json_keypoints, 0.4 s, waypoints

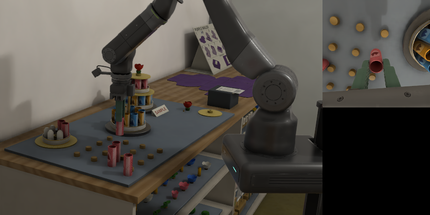R 490 -268 106, 0 0 -100, -26 -97 0, 24. Base. Camera 524 1281 595, -11 -95 -28, -99 9 5
{"arm": {"points": [491.0, -267.5, 225.9, 496.1, -246.5, 105.8, 484.8, -288.6, 105.9]}, "base": [0.0, 0.0, 0.000]}

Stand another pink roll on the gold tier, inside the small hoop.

{"arm": {"points": [645.1, -292.6, 268.6, 644.8, -271.4, 148.7, 644.7, -313.0, 148.6]}}
